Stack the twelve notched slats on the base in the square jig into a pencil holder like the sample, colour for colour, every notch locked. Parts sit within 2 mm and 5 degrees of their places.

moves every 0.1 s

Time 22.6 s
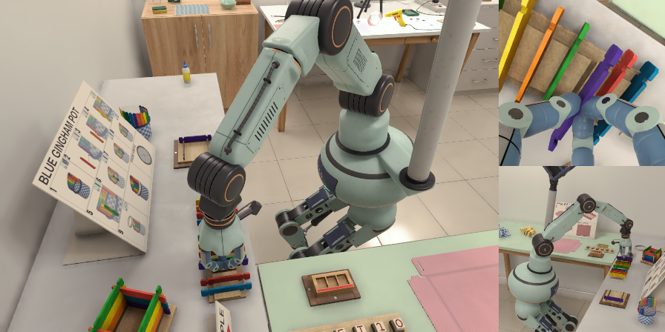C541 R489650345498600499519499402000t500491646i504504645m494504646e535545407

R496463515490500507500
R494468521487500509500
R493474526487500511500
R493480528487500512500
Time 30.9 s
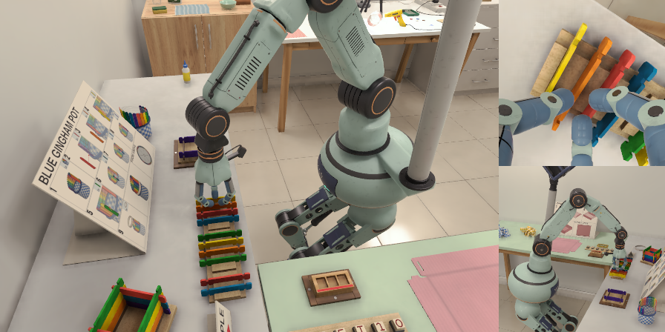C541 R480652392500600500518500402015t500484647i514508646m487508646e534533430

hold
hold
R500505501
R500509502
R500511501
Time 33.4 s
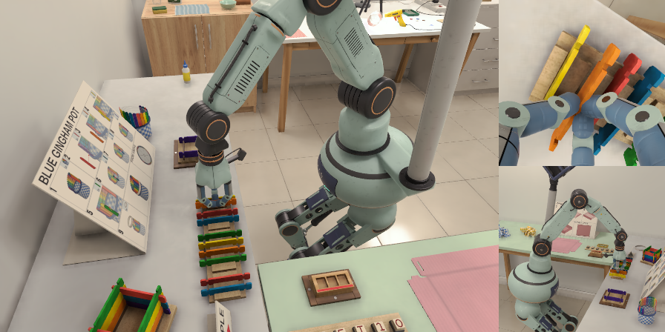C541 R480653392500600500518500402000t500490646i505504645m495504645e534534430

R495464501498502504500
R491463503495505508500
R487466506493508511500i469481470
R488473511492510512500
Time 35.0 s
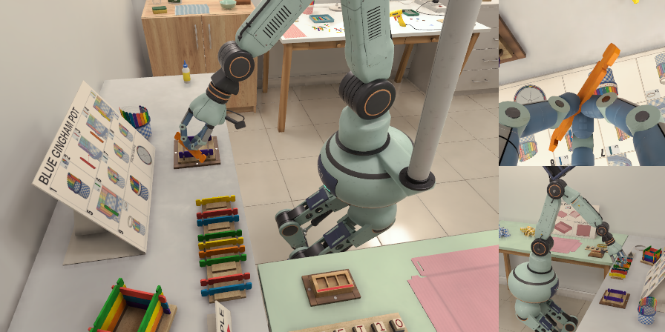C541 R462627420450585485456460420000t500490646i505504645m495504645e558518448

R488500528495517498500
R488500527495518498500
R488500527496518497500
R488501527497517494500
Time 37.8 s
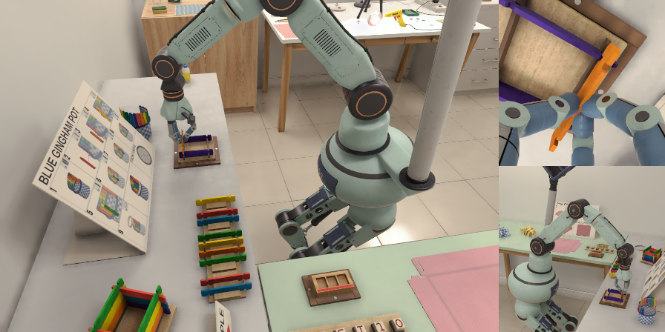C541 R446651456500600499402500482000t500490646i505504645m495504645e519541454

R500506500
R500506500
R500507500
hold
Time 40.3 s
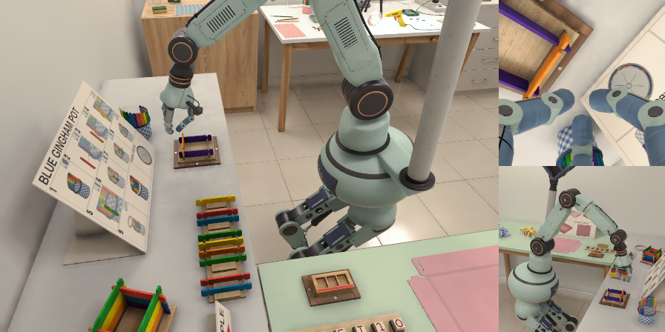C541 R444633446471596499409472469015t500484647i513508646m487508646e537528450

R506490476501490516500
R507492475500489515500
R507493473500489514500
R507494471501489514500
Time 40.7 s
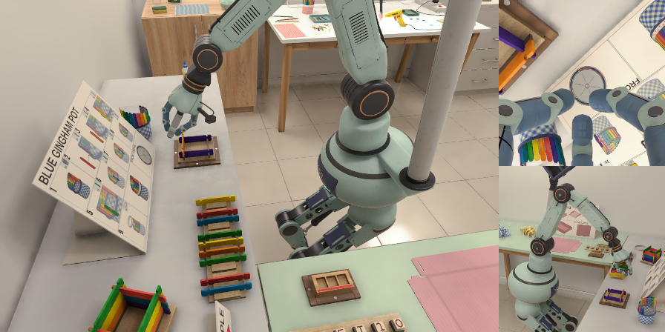C541 R447629435451587493423453456015t500484647i513508646m487508646e547522449

R508496468501487514500
R510497465501486512500
R511499463501486509500
R512500459502485506500
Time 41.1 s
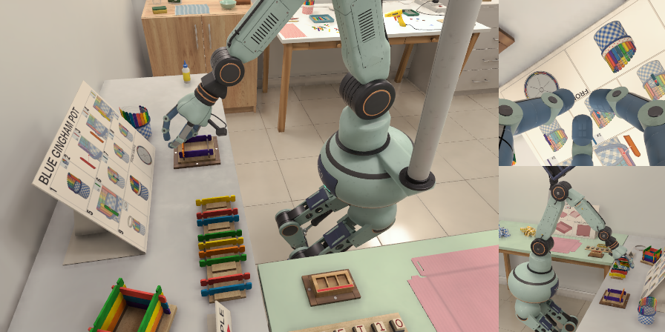C541 R450627420438577484443442441015t500484647i513508646m487508646e551521447

R514500457503484504500
R515500455504483503500
R517500455504483503500
R518500457504483502500
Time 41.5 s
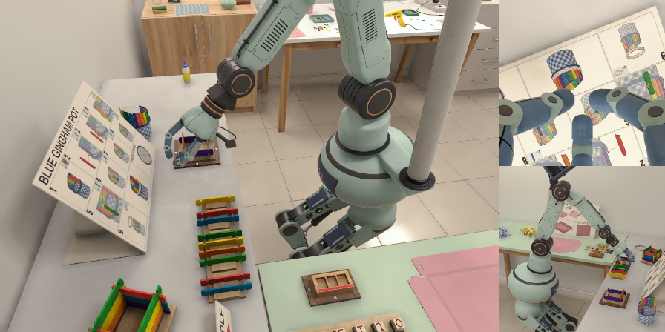C541 R456627402439575473463443426015t500484647i513508646m487508646e552521445

R519501458504483501500
R520501458505484500500
R520501459506484498500
R520501462508484496500
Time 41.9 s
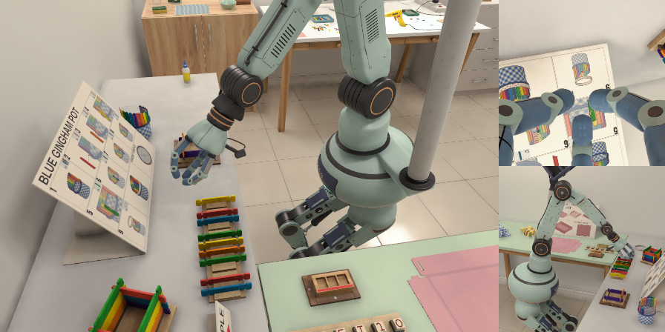C541 R464627385447577465482450415015t500484647i513508646m487508646e552521442

R520503466509485494500
R518504469509487492500
R516504471510488491500
R515506474511488490500
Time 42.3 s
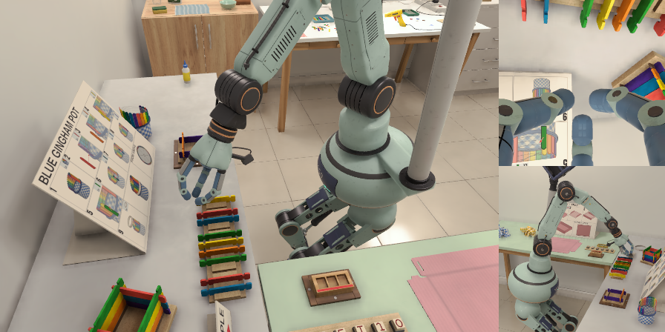C541 R473629371462587468496464407015t500484647i513508646m487508646e550523437

R514507476511489490500
R512509478511490490500
R511510480512490490500
R512512482512491490500
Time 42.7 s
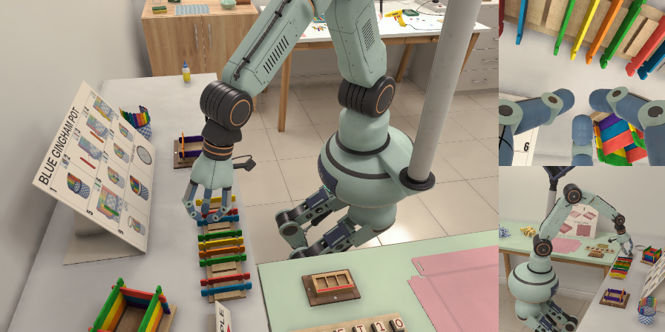C541 R479633362481596480507481402015t500484647i513508646m487508646e544528428

R513515485512492490500
R513518489511493491500
R512521491510494492500
R509525495508496493500
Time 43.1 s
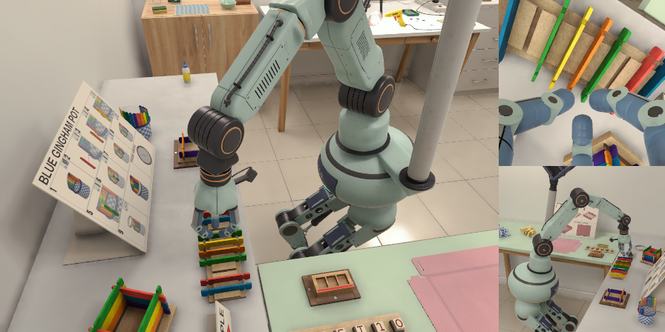C541 R485640357495600496516496401015t500484647i513508646m487508646e538536418

R505527498505498495500
R503524499
R501519500
R500511500
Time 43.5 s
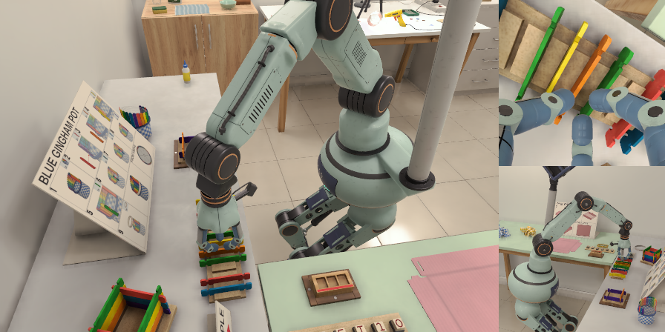C541 R487651356500600500518500402015t500484647i513508646m487508646e534542413

hold
R500500500
hold
hold
R500505500
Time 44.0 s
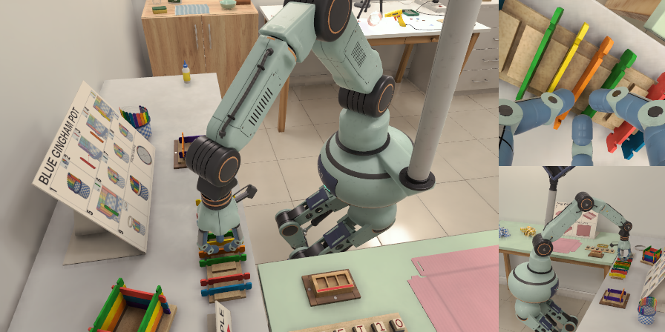C541 R487652356500600500518500402015t500484647i513508646m487508646e534542413

R501510501500499500500
R501511501
R500510500
R500508500
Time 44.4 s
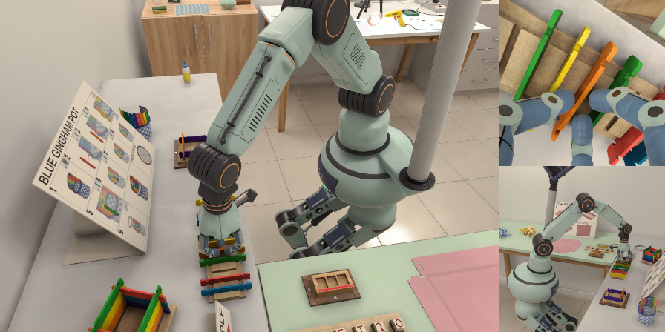C541 R487656356500600500519500402015t500484647i513508646m487508646e533544411

R500507500
hold
hold
hold
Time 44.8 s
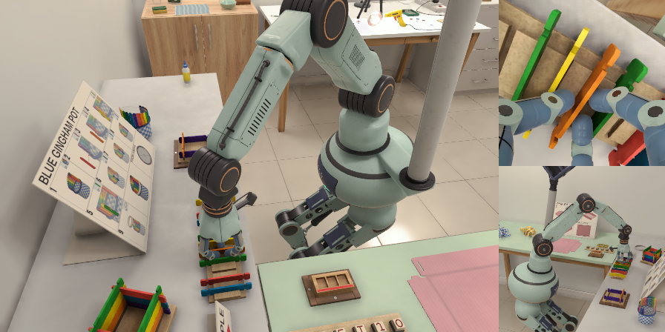C541 R487658356500600500519500402015t500484647i513508646m487508646e532544411

Rt500505500i496497500m503498500
hold
Rt500505500m504497500
Rt500505500i495497500m504497500
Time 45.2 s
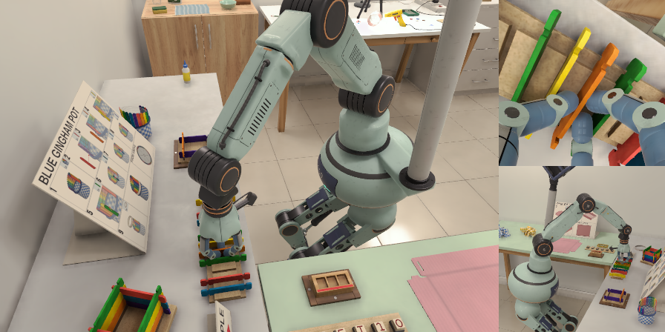C541 R487658356500600500519500402008t500488647i510506647m489507646e532544411

Rt500500499i499500500m504497500
Rm504497500
Rt500500499i501500499m505496499
Rt500507497i493495496m506496496
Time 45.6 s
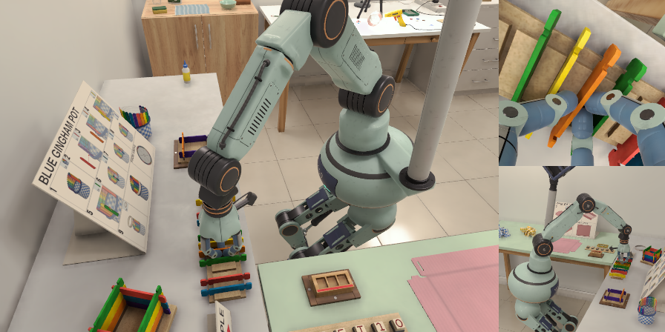C541 R487658356500600500519500402006t500487647i509506647m493505647e532544411

Rt500518491i479487486m518489486
Rt500527483i469482474m528483474
R500495500t500529480i468481470m530481470
R500485500t500528481m530481470
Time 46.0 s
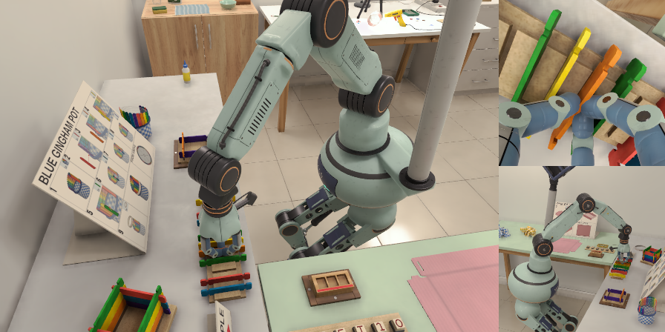C541 R487657357500600500519500402000t500490646i505504645m495504645e532544411

R500474501499501501500i470481471
R499467504497501502500
R499465509494503505500
R498468516491505508500
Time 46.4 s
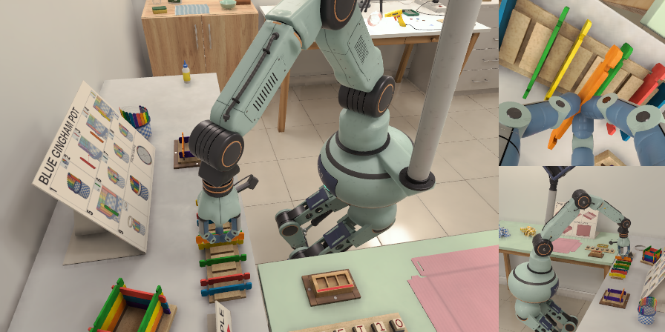C541 R486644358496600495517496401000t500490646i505504645m495504645e538536418

R496472521489507509500
R496478524488508509500
R496483525488509510500
R495487526488509510500
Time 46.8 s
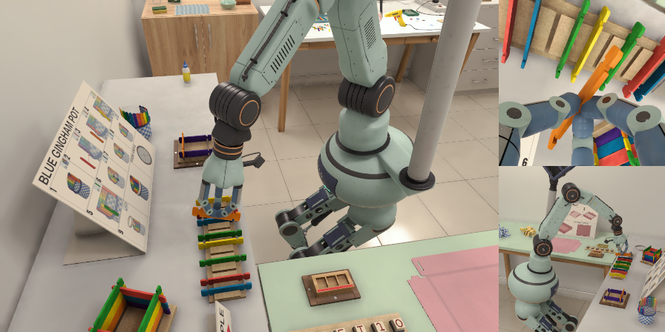C541 R484634368480596479507480402000t500490646i505504645m495504645e548525432

R494489527489510510500
R494490528489511509500
R494492528489511509500
R492494530490512508500
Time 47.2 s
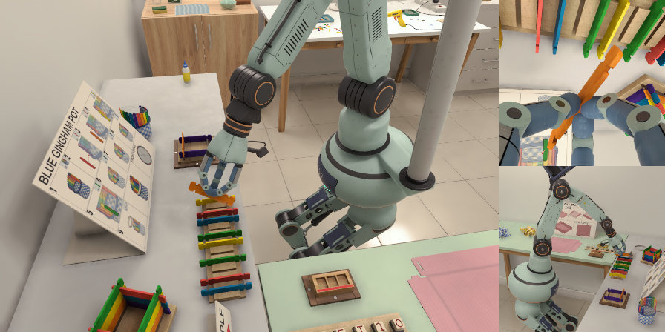C541 R481629379462587467496463407000t500491646i505504645m495504645e556519443

R491495531491513507500
R490497533492514507500
R488498536493515505500
R486499539494516503500
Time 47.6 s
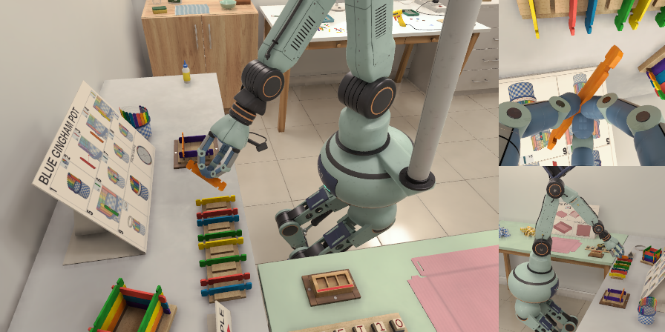C541 R476627393448578466481451415000t500491646i505504645m495504645e562517448

R485500540495517501500
R486500541496517499500
R486500541497517498500
R486500541497517498500
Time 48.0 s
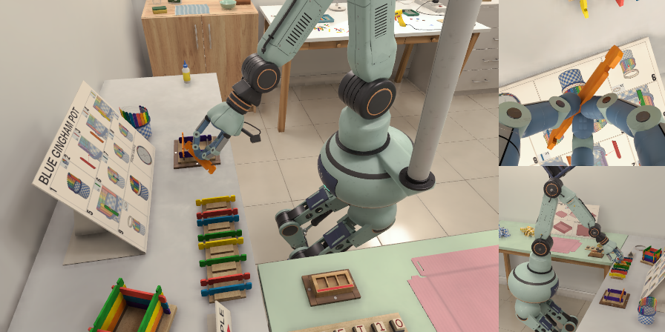C541 R470627410441577475461445426000t500491646i505504645m495504645e563517450

R487500542497517498500
R489500542497517497500
R490501541498516494500
R491501538499515491500
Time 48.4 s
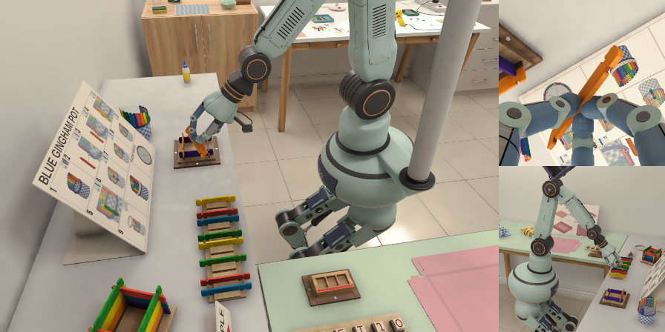C541 R466627427440579486441445441000t500491646i505504645m495504645e563517450

R493502536499515489500
R494503533500513488500
R495504531500512487500
R495506527500512486500
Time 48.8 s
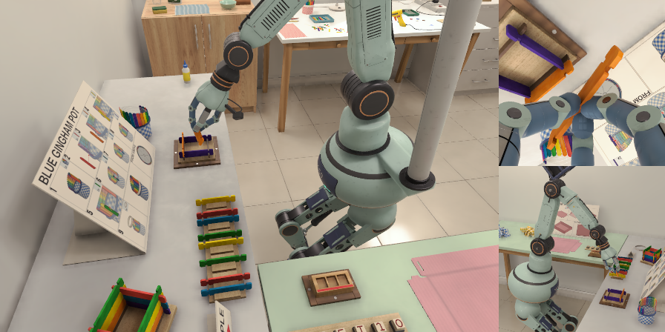C541 R464629442453588495422456456000t500491646i505504645m495504645e559518451

R496506524500512485500
R497507523499511484500
R498509522499510485500
R499511520499509485500
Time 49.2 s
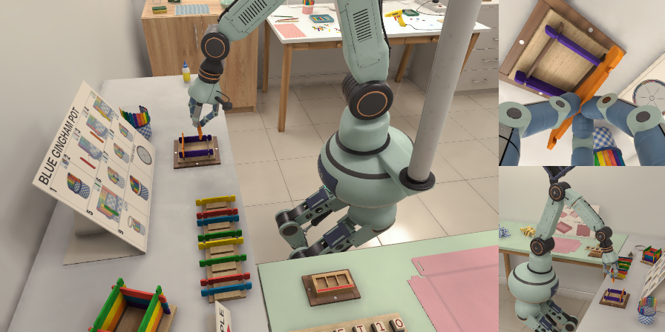C541 R463632452475597500408476470000t500491646i505504645m495504645e550521452

R502513517499508485500
R505516515499507486500
R506519512500505488500
R505522507500504491500
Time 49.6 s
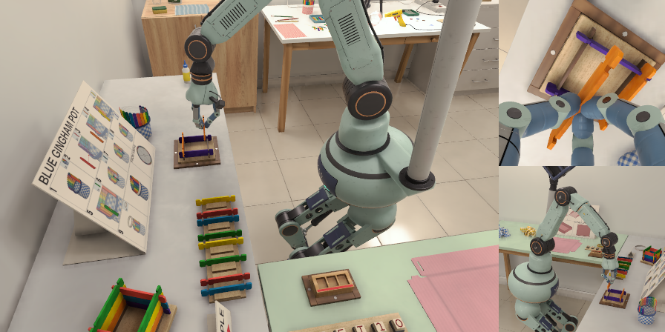C541 R465639459495600500402495480000t500491646i505504645m495504645e539526454

R503522504500502495500
R501520502
R500514500
hold
